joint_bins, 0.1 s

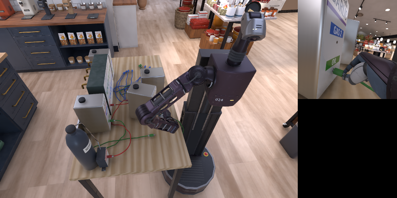R joints 46 53 -139 113 -96 73 86, -37 -319 915, -46 -52 -72, -88 20 42, 0, tips 9 30 104, 14 44 106, 5 38 53, -8 35 47, -18 34 43. Torso joints 834. Base. Camera 715 -347 1830, -70 -4 -71, -6 100 0

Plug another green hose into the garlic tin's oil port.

128 129 128 128 128 128 127 0 128 128 128 128 128 128 128 128 128 127 129 127 128 129 128 128 128 128 128
